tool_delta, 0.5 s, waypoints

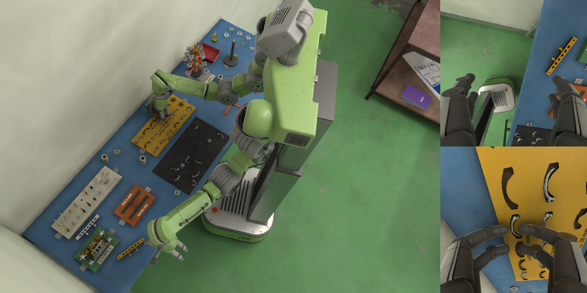R -187 1494 948, -12 98 -15, 77 0 -63, 13, tips 18 -15 131, 18 15 130, -18 15 131, -18 -14 131. L -90 1377 284, 0 100 0, -93 0 38, 126, tips 18 74 147, 18 -74 147, -18 -74 147, -18 74 147. Base. Camera 1505, 8 88 47, 100 -9 0

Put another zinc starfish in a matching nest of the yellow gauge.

R500510486500500501508t500496500i500504500m500504500r500494500 L500500500500500500500 B500500500
